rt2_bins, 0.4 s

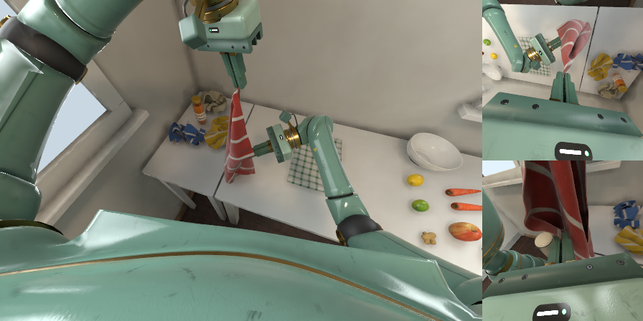R 387 19 247, -30 88 -36, 95 31 -3, 2. L 420 57 474, 7 -24 -97, 37 91 -20, 2. Base. Head 8 60. Camera 107 9 685, 50 7 -87, 14 -99 0

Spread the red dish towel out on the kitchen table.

0 124 116 149 98 122 114 255 125 138 125 126 141 179 255 128 128 128 128 128
